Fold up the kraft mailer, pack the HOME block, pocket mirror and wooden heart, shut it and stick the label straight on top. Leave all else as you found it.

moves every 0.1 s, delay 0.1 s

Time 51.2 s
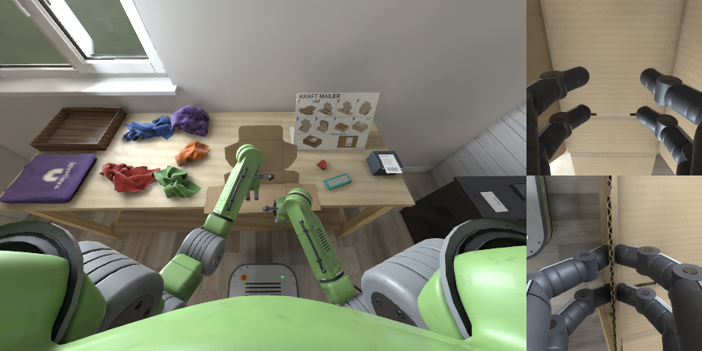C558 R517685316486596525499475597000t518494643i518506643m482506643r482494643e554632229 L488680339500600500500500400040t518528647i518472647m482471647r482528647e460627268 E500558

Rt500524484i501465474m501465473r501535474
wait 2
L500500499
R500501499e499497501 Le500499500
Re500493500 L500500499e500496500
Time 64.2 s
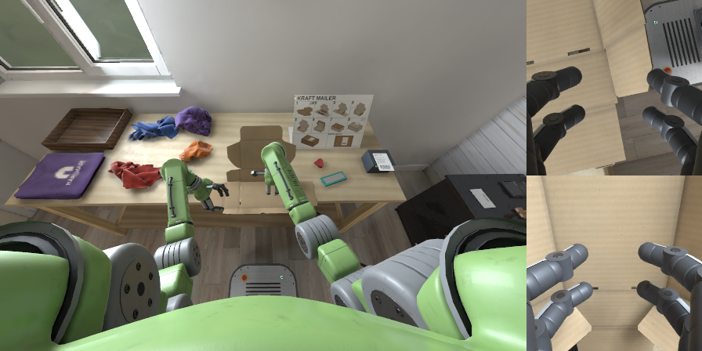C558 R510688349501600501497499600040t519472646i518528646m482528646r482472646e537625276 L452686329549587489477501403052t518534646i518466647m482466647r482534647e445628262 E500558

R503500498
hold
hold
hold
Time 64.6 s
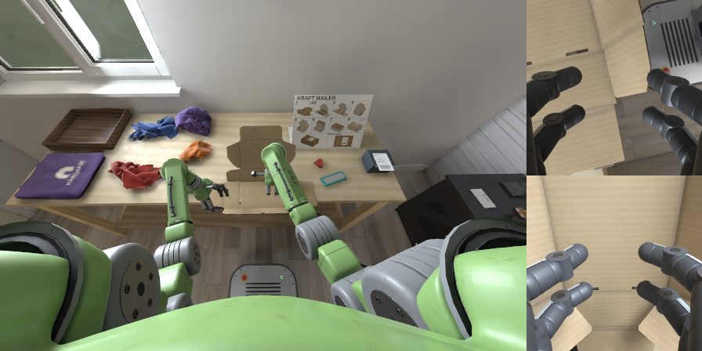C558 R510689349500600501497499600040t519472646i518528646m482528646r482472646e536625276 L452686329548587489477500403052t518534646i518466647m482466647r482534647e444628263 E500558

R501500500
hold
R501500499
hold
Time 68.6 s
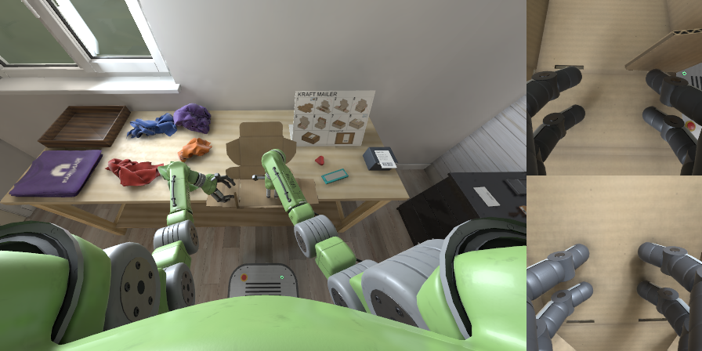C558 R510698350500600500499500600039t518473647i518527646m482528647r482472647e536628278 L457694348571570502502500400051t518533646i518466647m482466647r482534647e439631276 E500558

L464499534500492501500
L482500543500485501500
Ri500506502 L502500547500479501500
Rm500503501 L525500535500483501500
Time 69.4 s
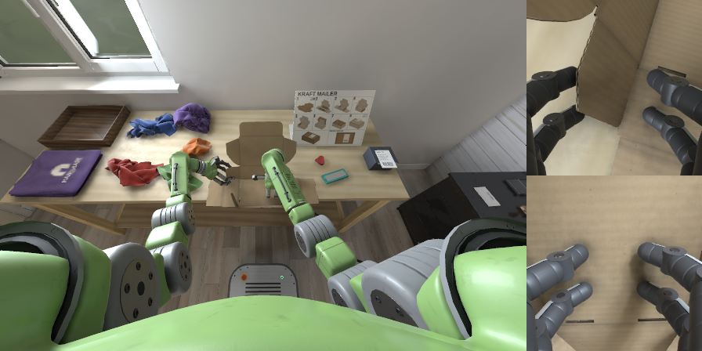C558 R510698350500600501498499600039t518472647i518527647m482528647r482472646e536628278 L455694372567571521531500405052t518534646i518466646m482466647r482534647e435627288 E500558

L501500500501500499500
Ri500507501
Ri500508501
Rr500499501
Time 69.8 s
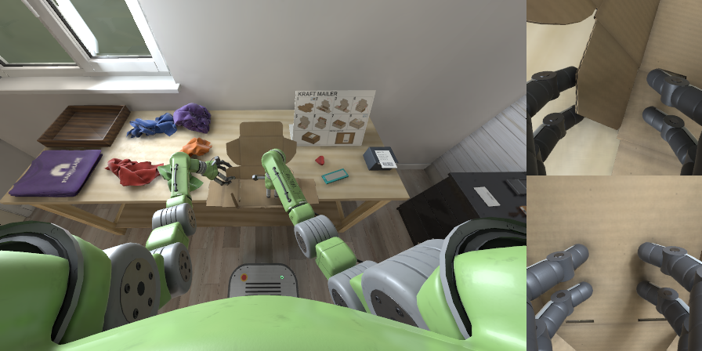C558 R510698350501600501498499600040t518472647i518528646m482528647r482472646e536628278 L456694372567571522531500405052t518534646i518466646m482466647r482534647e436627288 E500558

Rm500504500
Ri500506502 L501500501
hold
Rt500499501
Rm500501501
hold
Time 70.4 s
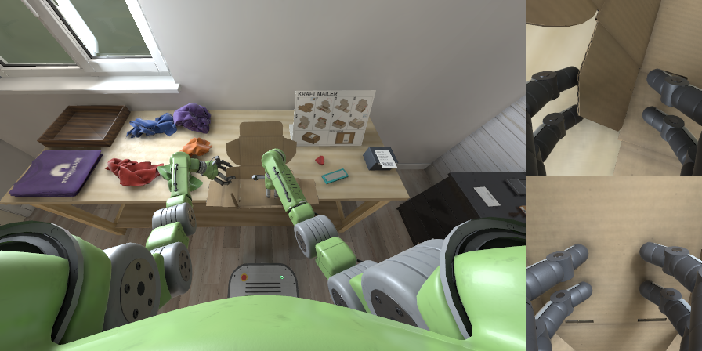C558 R510698350500600501498499600041t518472647i518529647m482531647r482472646e536628278 L456694372567571522531500405052t518534646i518466646m482466647r482534647e436627288 E500558

Rt500499500m500499500
Rm500498500 L500500494500503500500
L500500482500509500500
Rm500498500 L502500474500513500500
Rm500497500r500500501 L505500472500514500500i500501500
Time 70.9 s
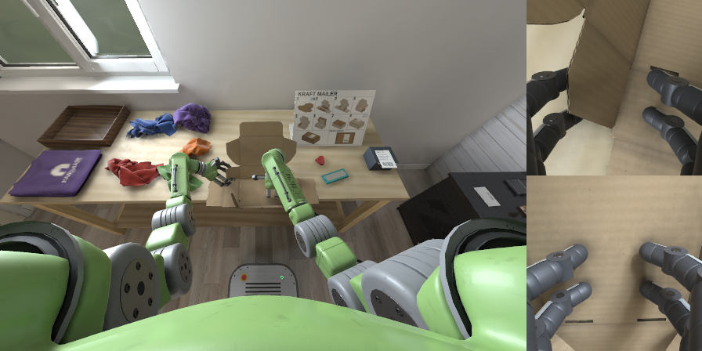C558 R510698350500600501498499600041t518471647i518528647m482530647r482471647e536628278 L456694368569571518525500403052t518534646i518465647m482466647r482534647e436627287 E500558

L510500473499513500500
Rr500501501 L516501477499511500500i500504500
Ri500506501m500498500 L522501483500509500500
L527500489500506500500i500505500
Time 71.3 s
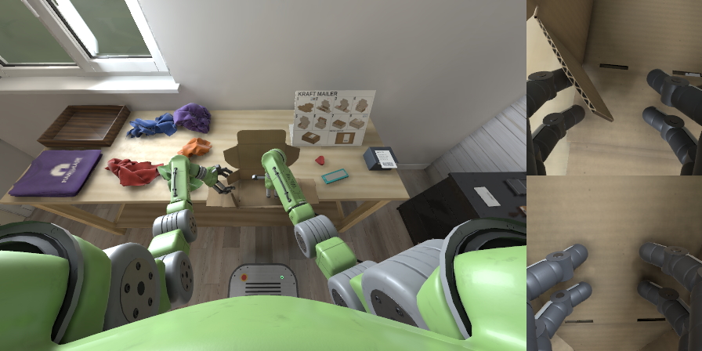C558 R510698350501600501498499600041t518471647i518528647m482528647r482471647e537628278 L460694357570571506508500400055t518534646i518463647m482466647r482534647e438629283 E500558

Rt501500500 L531501494499504500500i500506500
Rt500500501 L532500498i500504500
L516500498
L488501495
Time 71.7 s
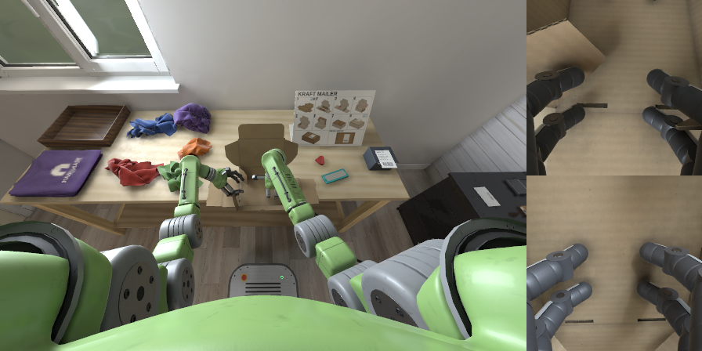C558 R510698350501600501498499600041t519472647i518528646m482528647r482472647e536628278 L471694354570571501502500400049t518534646i518468647m482466647r482534647e442630280 E500558

Rt500501500 L468501494i500499500
Rt500500499 L461500494
Ri500504502 L466487496504505504500i500501500m500501500r500499500
Rm500499500 L477468497509512511500t500490498i500515497m500515497r500485497
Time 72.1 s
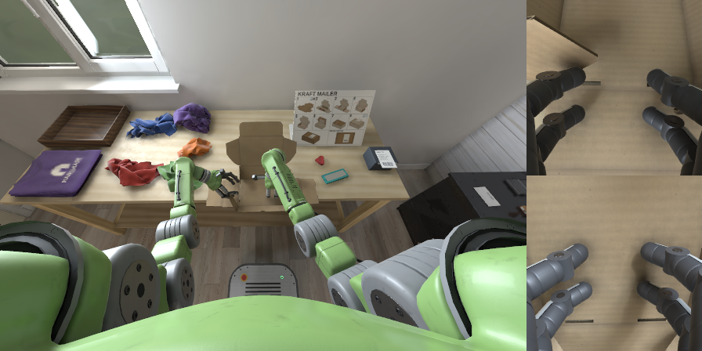C558 R510698350501600500498500600041t519472647i518529647m482528647r482472647e536628278 L462694352571571501502500400049t518534646i518469647m482466647r482534647e439629280 E500558

L486454498513517515500t500478494i500532489m500532490r500468490e506492492
L491452499514520516500t500497500i500502500m500502500r500498500e507492495
Rm500501500r500502501 L496463503514524514500t500499501i500499501m500501501r500499501
Ri500503501 L504480508514528510500t500507504i500485506m500487505r500513505
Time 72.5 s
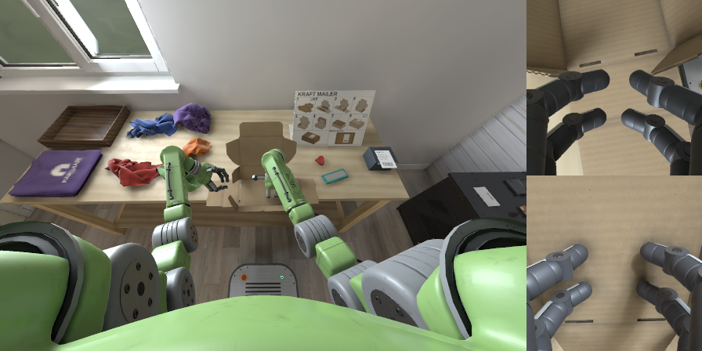C558 R510698350500600501498499600041t519472646i518529647m482527647r482472647e536628278 L453678350557582501479515403013t518519643i518489641m482487642r482513642e440627277 E500558

Rr500501501 L510492511513531508500
L512495512513532507500t500502501
Ri500502501 L512495511514532507500
L512494510514532507500i500499500
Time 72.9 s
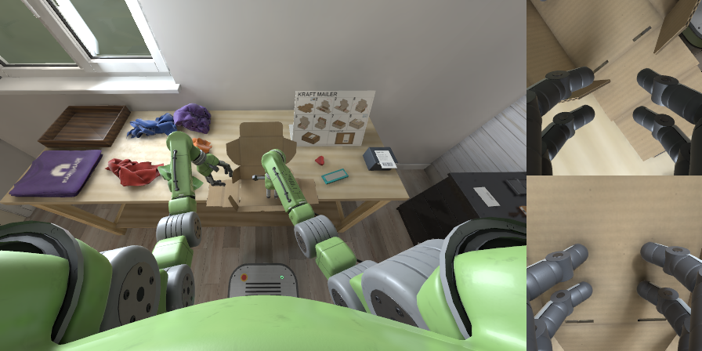C558 R510698350501600501498499600041t519472646i518529647m482528647r482472647e536628278 L456673354545589496438528426034t518526647i518475647m482475647r482526647e443625281 E500558

L512494510514532507500
L512494510514531506500
Ri500502501 L512495510514531506500
L512495510514531507500
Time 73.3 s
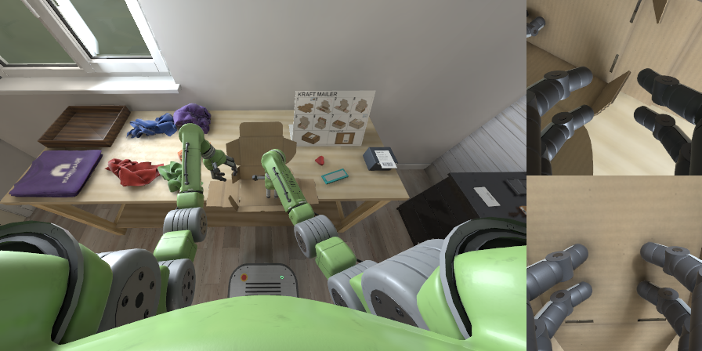C558 R510698350501600501498499600041t519472646i518529647m482528647r482472647e536628278 L460671358534594497410531470036t518526647i518474647m482474647r482526647e446625285 E500558

Ri500501501 L512495510514531507500
L512495510514531507500
L509496507511525505500
L504498503506512503500
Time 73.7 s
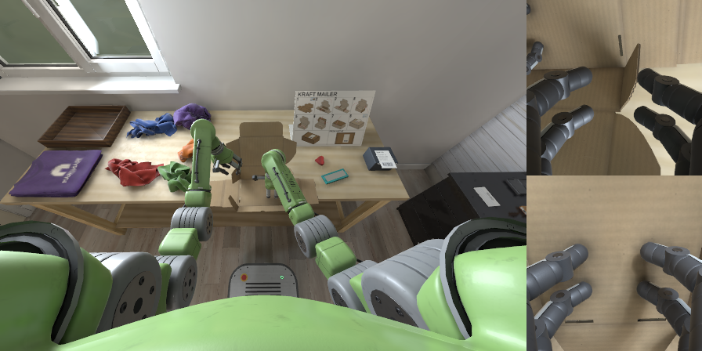C558 R510698350501600501498499600041t519472646i518529647m482528647r482472647e536628278 L465669363524597503405523520036t518526647i518474647m482474647r482526647e450627286 E500558

Rm500501500r500502501 L501500501
Ri500500501 L501501500500500500500
L500500500
hold
L498509502495502499500
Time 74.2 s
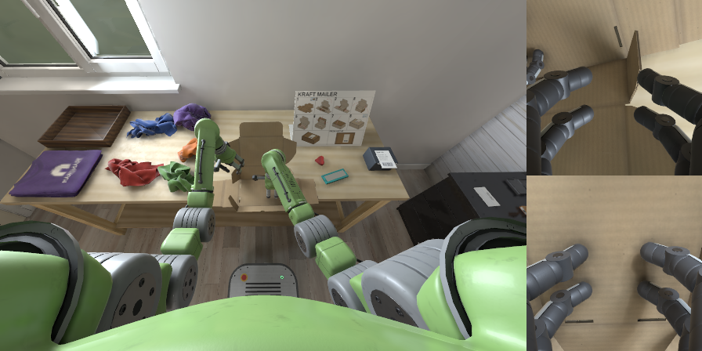C558 R510698350501600501498499600041t519472646i518529647m482528647r482472647e536628278 L466668364522597506407519531036t518526647i518474647m482474647r482526647e451628286 E500558

L495524504487507498500
Ri500499501 L495529505485508498500t500498499i500503499m500503499r500497499
L497524503489505500500t500492498i500512497m500511497r500488497
Ri500499501 L500519501494502502500t500498499i500504499m500503499r500497499
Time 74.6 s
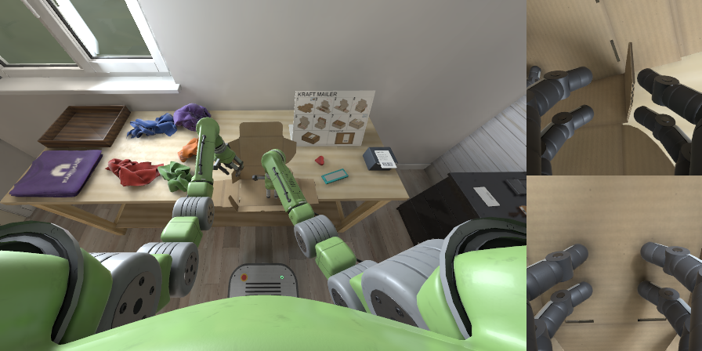C558 R510698350501600501498499600041t519472646i518529647m482528647r482472647e536628278 L464676365524596490410526535035t518526647i518475647m482474647r482526647e450623295 E500558

L501517499496502502500t500492498i500512497m500511497r500489497
L501517499496502502500t500502502i500496502m500496502r500504502
Rr500503501 L500516501495501502500t500502502m500496502
Ri500499501r500503501 L500513501496501502500t500500502i500500502m500500502r500500502
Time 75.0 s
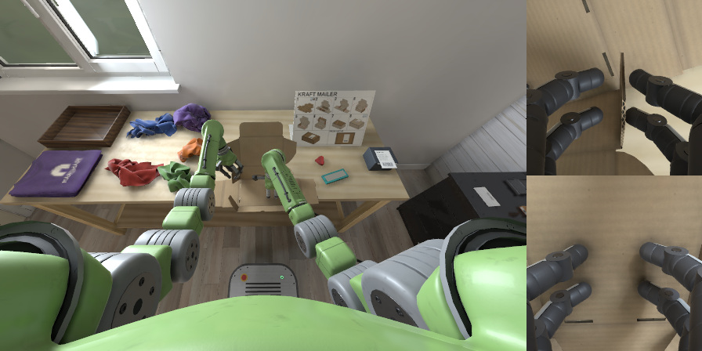C558 R510698350501600501498499600041t519472646i518529647m482528647r482471647e536628278 L464684364521596480411527536019t518519645i518484645m482483644r482517645e450621300 E500558

Lt500495500i500504500
Lt500494500i500506500m500505500r500495500
Rr500504501 Lt500494500i500506500m500505500r500495500
Lt500494500i500505500m500505500r500495500
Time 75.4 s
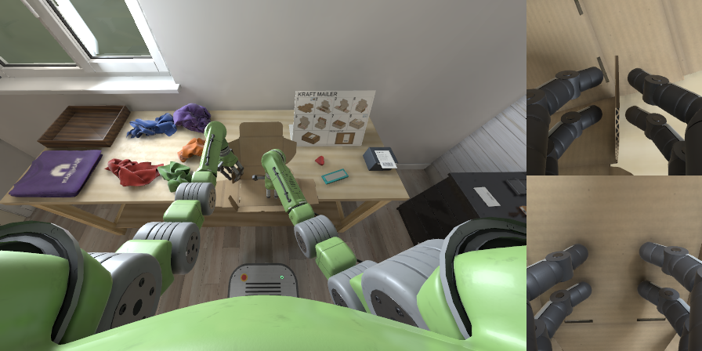C558 R510698350501600501498499600041t519472646i518528647m482528647r482471647e536628277 L464688364520595477411527536017t518517647i518484647m482482647r482518647e451620303 E500558

L501500500t500494500i500506500m500505500r500495500
Lt500494500i500506500m500505500r500495500
Ri500498500 Lt500494500i500506500m500505500r500495500
Rr500504500 Lt500494500i500506500m500505500r500495500
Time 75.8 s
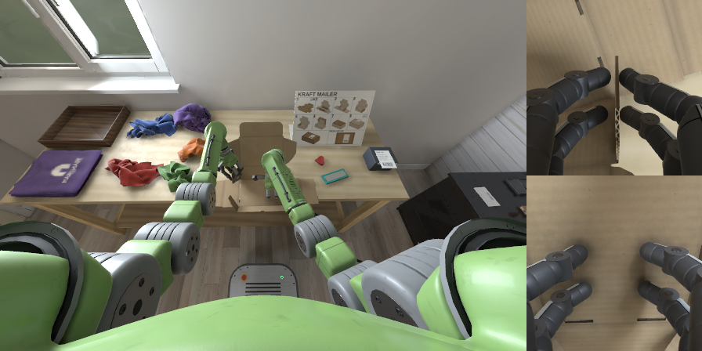C558 R510698350501600501498499600041t519472646i518529647m482528647r482471647e536628278 L464688365520595477411527536004t518510647i518490647m482488647r482512647e451620303 E500558

Lt500499500i500501500m500505500r500499500
Lt500500499i500501499m500505500
Lt500486493i500521490m500516492r500481491
Lt500473484i500536476m500531479r500465478
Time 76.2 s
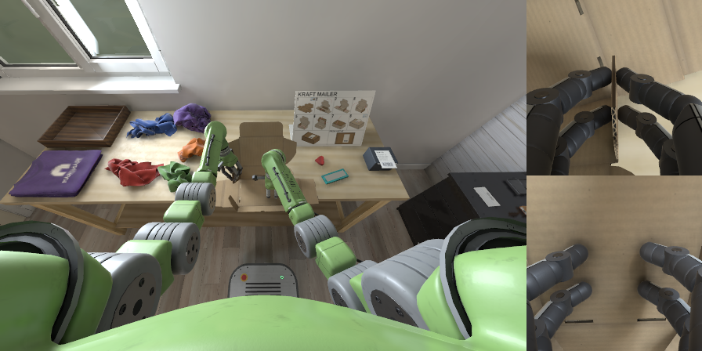C558 R510698350501600501498499600041t519472646i518529647m482528647r482471647e536628278 L464687365520595477411527536001t518508648i518491648m482493647r482511647e451620303 E500558

Lt500466476i500545463m500540466r500455465
L500501498504500500500t500467477m500539467
Ri500497500 L501502494511499501500
Rm500499500r500505500 L502503491515498501500r500458467
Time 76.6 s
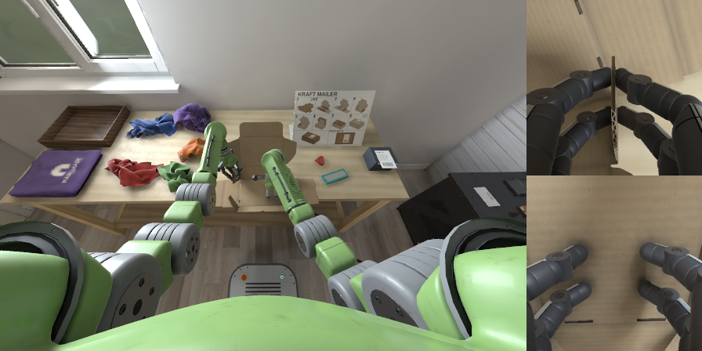C558 R510698350501600501498499600041t519472646i518528647m482528647r482471647e536628277 L464688364519596479410526536000t518505646i518493646m482495645r482508646e451621301 E500558

L502503490517498501500
L502504490517499501500
L502505490517499501500
L501506491517498501500
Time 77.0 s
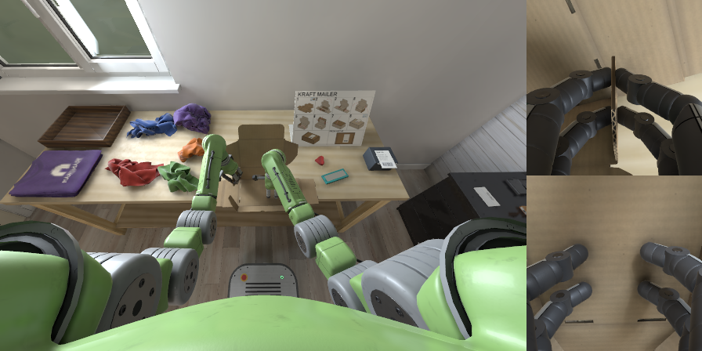C558 R510698350501600501499499600041t519472646i518529646m482528647r482472646e536628278 L464689361518598502409516539000t518505646i518493646m482496645r482508646e451633283 E500558

Rr500505501 L501507491517498501500
R501499497t500494501i500504501m500507500r500498501 L502507491517499501500
R501480497t500493501i500505501m500508500r500496501 L502508491517499501500
R505461498500500503500t500495500m500506500r500494500e505495494 L501506493514499501500
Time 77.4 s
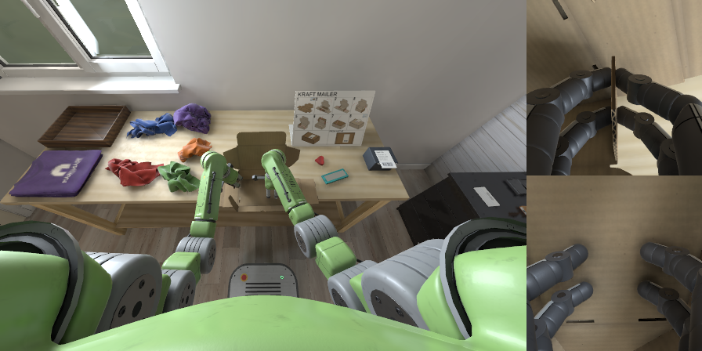C558 R510698350501600500499500600042t519471646i518529647m482529647r482473647e536628278 L465691358516595526408505539000t518505646i518493646m482495645r482507646e451640265 E500558

R513454497500499509500t500493500i500509500m500508500r500489500e512495492 L500503495507499500500
R522457494499499514500t500489500i500512499m500510500r500486499
R528459494499500518500
R533465495499500521500t500499500i500502500m500501500r500498500
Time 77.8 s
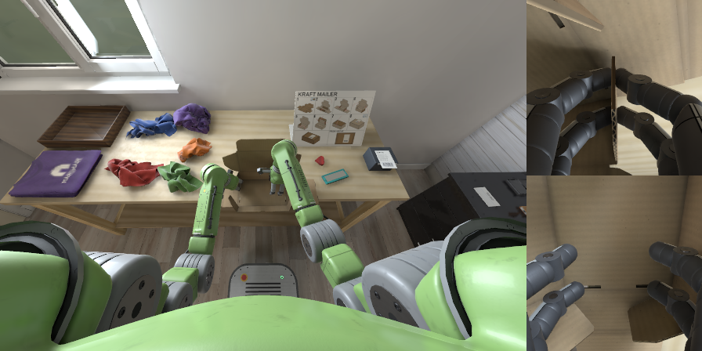C558 R515682348489599500498499600062t519461647i518538647m482539647r482462647e541626273 L465693356516591538408500539000t518505646i518493646m482495645r482507646e451643256 E500558

R537472496499500522500t500497500i500504500m500504500r500496500
R542484498499500523500t500492500i500509500m500509500r500492500
R547497500499500524500r500491500 L500500499501500500500
R545511502500499522500t500497500i500503500m500503500r500497500
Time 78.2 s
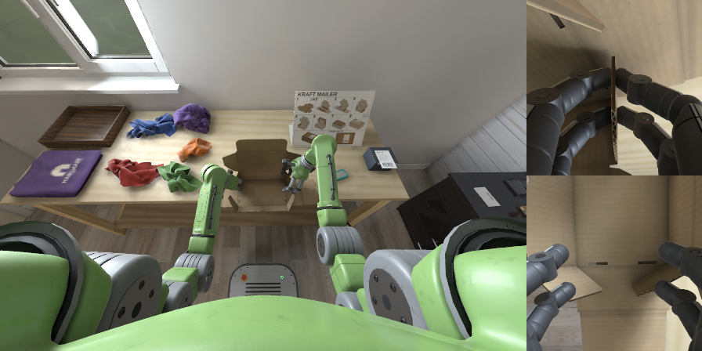C558 R529670347459591500498499600076t519454647i518546647m482546647r482455647e550623270 L465693356516591538408500539000t518505646i518493646m482495645r482507646e450643256 E500558

R537523502503499518500t500496500i500505500m500505500r500495500
R526533502506500513500t500496500r500495500
R518541501508500510500 L500500499
R512535500508500506500
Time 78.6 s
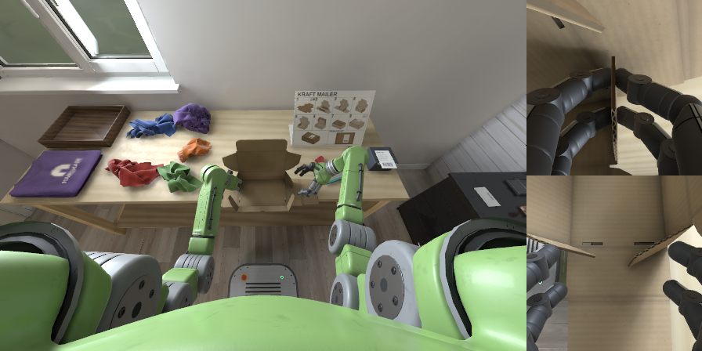C558 R544678348435576502498495600090t519447647i518553647m482553647r482447647e559626273 L465693356516591538408500539000t518505646i518493646m482495645r482507646e450643255 E500558

R505518500
Rm500501500
R499499499
R499499499500500500500
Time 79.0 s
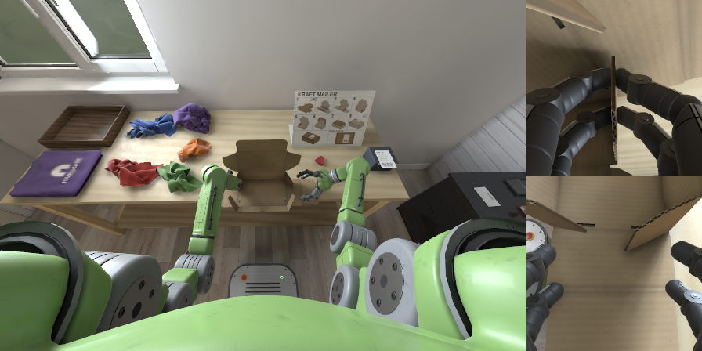C558 R547688348431572507498488599093t519446647i518554647m482554647r482445647e561629273 L465693356516591538408500539000t518505646i518493646m482495645r482507646e450643255 E500558

R500499499
hold
hold
hold
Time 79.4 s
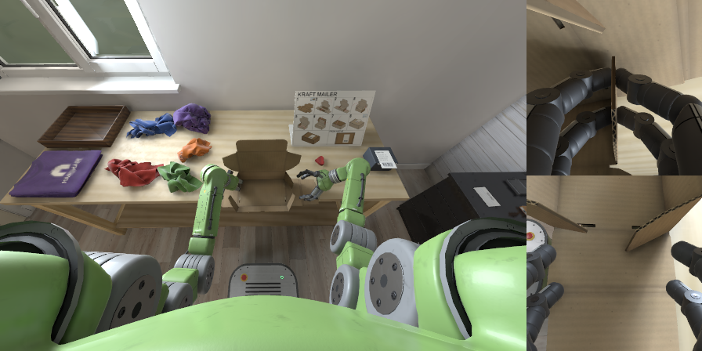C558 R547687348431572507498488599093t519446647i518554647m482555647r482445647e561629274 L465693356516591538408500539000t518505646i518493646m482495645r482507646e450643255 E500558

R498499500 L499500498
hold
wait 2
Rt500497500i500503500m500503500r500497500
Rt500484498i500516498m500515498r500485498
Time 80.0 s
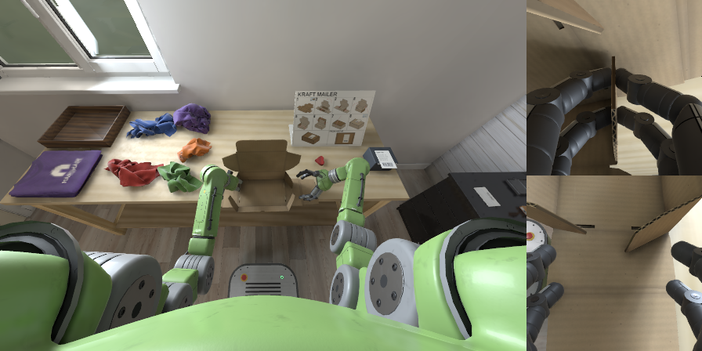C558 R547687349431572507498488599093t519445647i518554647m482555647r482445647e561629274 L465693356516591538408500539000t518505646i518493646m482495645r482507646e450643255 E500558

Rt500469491i500532491m500532491r500468491
Rt500463484i500540484m500540484r500460484
Rt500471484i500533483m500533483r500467483
Rt500483488
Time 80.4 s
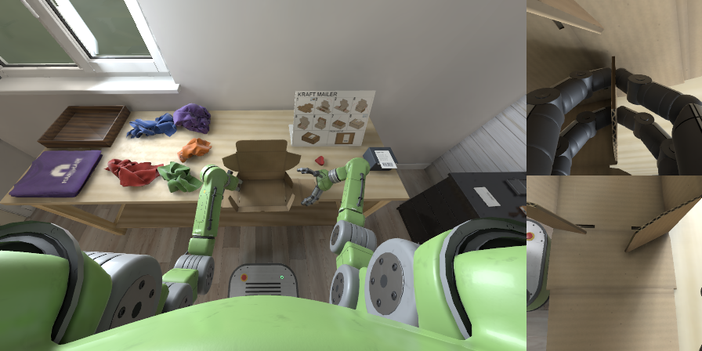C558 R547687348431572507498488599126t519411636i518589637m482590637r482410637e561629274 L465693356516591538408500539000t518505646i518493646m482495645r482507646e450643255 E500558

hold
Rr500497498
Li500543464r500459467
Lt500469478i500544464m500538468
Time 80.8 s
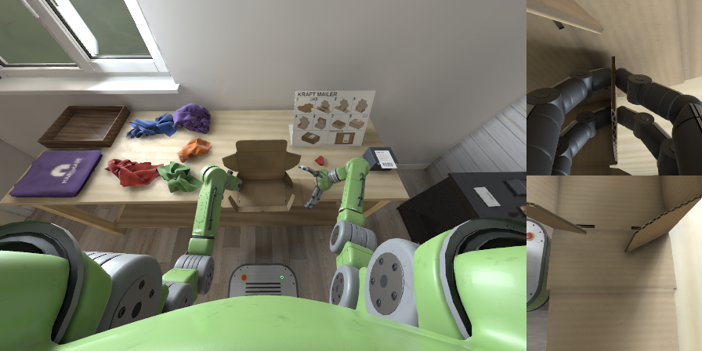C558 R547687349431572507498488599126t519399627i518601630m482600630r482399629e561629274 L465693356516591538408500539000t518505646i518493646m482495645r482507646e450643255 E500558

R495505499e498507499 Le500506502
R488515499501500500500
R483522499
R481523500502500500500
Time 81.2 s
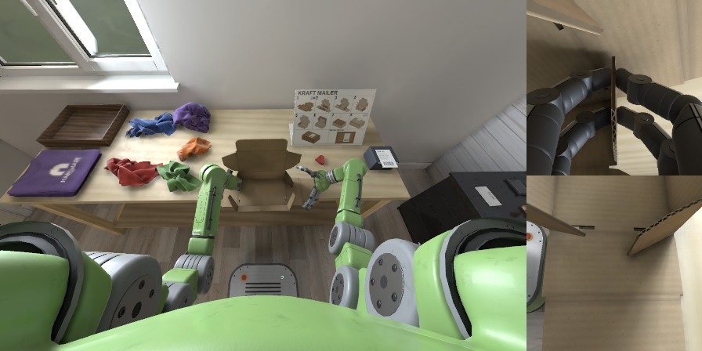C558 R544690349431572508498487599126t519399627i518601630m482601630r482398628e560630273 L465691356516591538408500539000t518505646i518493646m482495645r482507646e450643255 E500558

R479522500
R475518499
R476511498
R483505498
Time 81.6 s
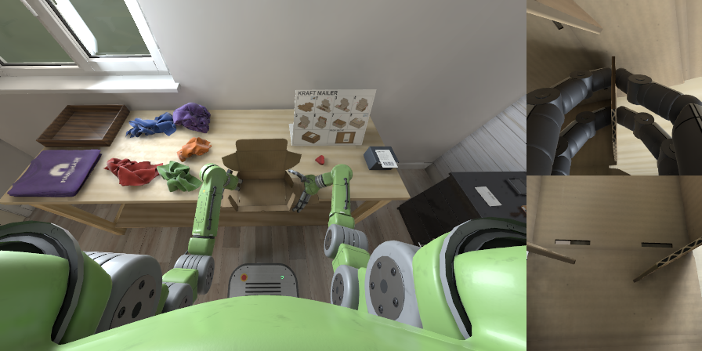C558 R534699349431571508498487599126t519399627i518601630m482601630r482398629e557633272 L465691356516591538408500539000t518505646i518493646m482495645r482507646e450643255 E500558

R488501499
R490500499
R492498499499500500500t500505504i500495503m500495503r500506504
R497495499497500500500
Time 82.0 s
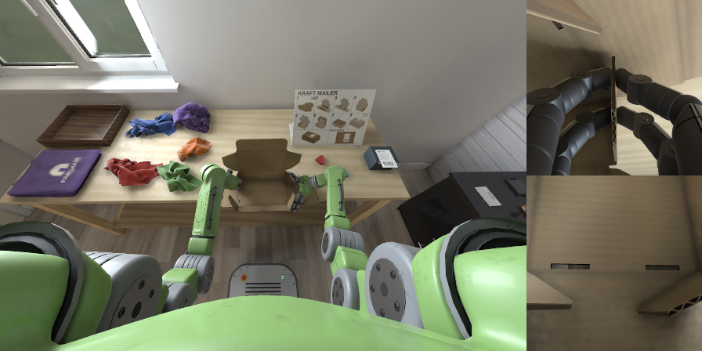C558 R529700349431572508498486599126t519399627i518601630m482600630r482398629e555634271 L465691356516591538408500539000t518505646i518493646m482495645r482507646e450643255 E500558

R500493499497500500500t500501501i500499500m500494503r500506503
R501493500497500500500t500498498i500502498m500496502r500505503
R500494500497500500500i500503498m500495503r500505503
R500495501497500500500t500500499i500500501m500499501r500501501
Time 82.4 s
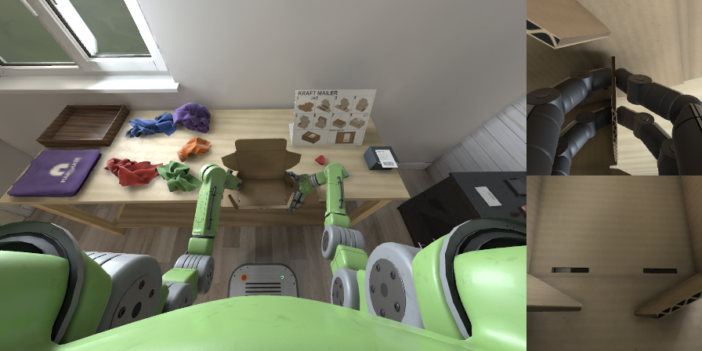C558 R529697349431572505498491600126t519401628i518596632m482593634r482406633e555633272 L465691356516591538408500539000t518505646i518493646m482495645r482507646e450643255 E500558

R500494502497500500500t500511507i500482510m500482509r500517509
R500494503t500523513i500462517m500463514r500537514
R500496502499500500500t500531515i500447516m500447512r500553513
Rt500526511i500452512m500457506r500548509 L500499499i500545463m500538470r500458467
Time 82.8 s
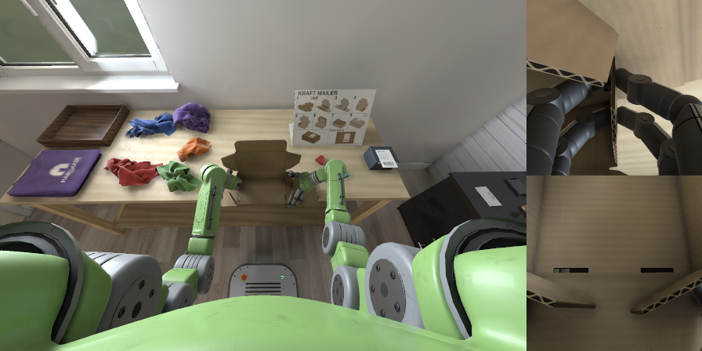C558 R529696350431572503498495600126t518412635i518586639m482572644r482417640e556631275 L464691356516591539408500538000t518505646i518493646m482495645r482507645e450643255 E500558

R499498499t500515505i500458510m500467504r500543509
Rt501511504i500472508m500478504r500528507 Lr500459469
Rt501517506i500463508m500468504r500538507
Rt501519506i500460508m500465503r500542506
Ri500459508m500464503r500543506
hold
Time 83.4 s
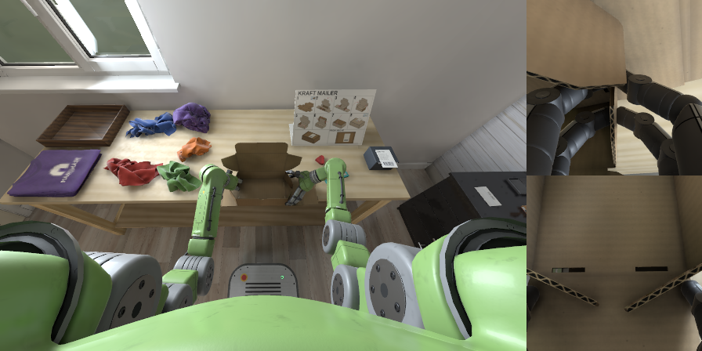C558 R529695350431572502499496600126t518416638i518579642m482568646r482424643e556631276 L464691356516590540408499538000t518505646i518493647m482495644r482507645e450643254 E500558

Rr500544506
Rm500463503
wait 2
R499501495 L501500496t500483491i500527485m500522488r500477488
R499501492 L501500493t500501500i500501500m500501500r500499500
R499501489t501517506i500460508r500545506 L501500491i500499500m500499500r500501500
R499501489 L500500492t500501500i500499500m500499500
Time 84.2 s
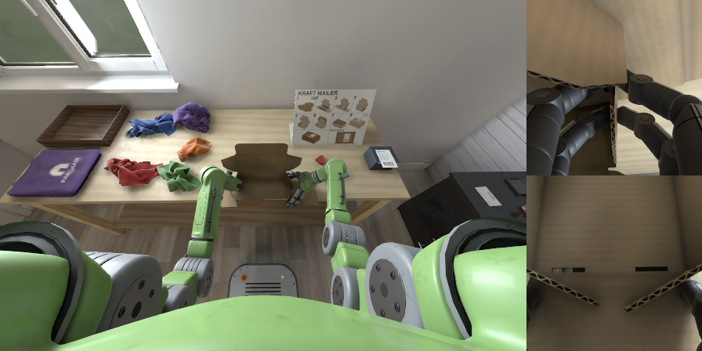C558 R529695349431572502499496600126t518416638i518579642m482568646r482424643e556631274 L464691354516590540408499538000t518507647i518492647m482494645r482509646e450643253 E500558

L500500495t500501499i500499499m500499499r500500499
Lt500502499i500498499m500498499r500501499
R499502498i499461508m499462503r499546506 Lt500509499i500491499m500490500r500509500
Lt500505500i500496500m500494502r500506501
